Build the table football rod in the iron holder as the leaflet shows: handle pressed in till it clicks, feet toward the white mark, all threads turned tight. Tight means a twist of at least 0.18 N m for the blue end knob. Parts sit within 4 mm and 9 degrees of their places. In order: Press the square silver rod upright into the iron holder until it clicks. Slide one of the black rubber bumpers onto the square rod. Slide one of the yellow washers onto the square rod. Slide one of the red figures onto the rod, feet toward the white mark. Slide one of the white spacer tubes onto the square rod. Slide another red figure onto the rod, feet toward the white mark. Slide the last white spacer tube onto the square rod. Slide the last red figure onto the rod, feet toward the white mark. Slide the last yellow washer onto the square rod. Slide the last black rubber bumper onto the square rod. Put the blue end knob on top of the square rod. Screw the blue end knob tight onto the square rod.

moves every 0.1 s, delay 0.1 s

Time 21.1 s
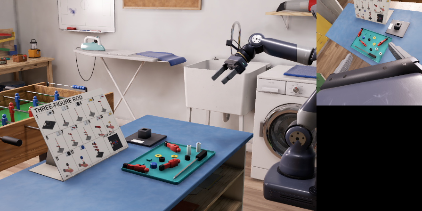C515 R562585666427566480480507598110e677554637

B504523485
B503515490
hold
hold
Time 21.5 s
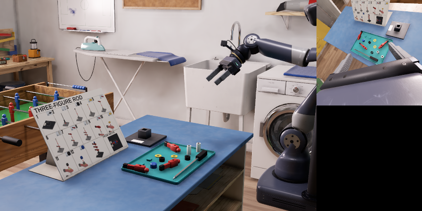C515 R556585662427566483484507598110e670554628

hold
hold
hold
hold
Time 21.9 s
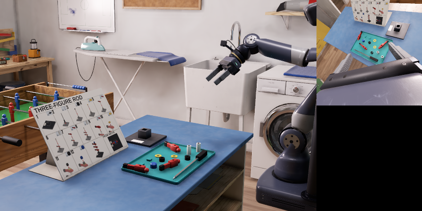C515 R555585662426566484484507599110e670554628

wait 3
B503500500
B509500500
B513500500
B509500500
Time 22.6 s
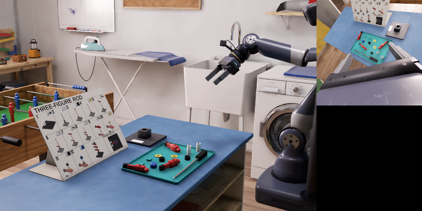C515 R554585663426566484484507599110e668554628

hold
hold
hold
hold
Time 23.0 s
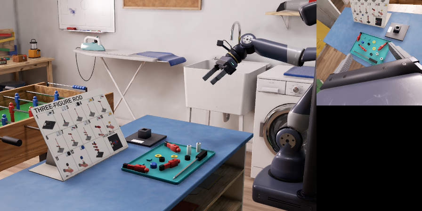C515 R552585664426566483484507599110e666554630

hold
R500498501
R500495501e500495500
R500491500e500490500
R500487500e500486500
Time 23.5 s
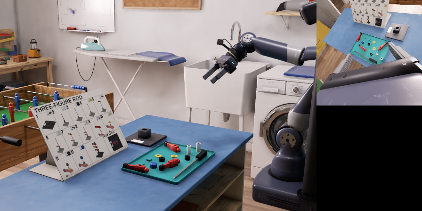C515 R552583664426566484484507599110e666553630

R500483500e500482500
R500479501e500479500
R501476501e500479500
R501473501e499479500
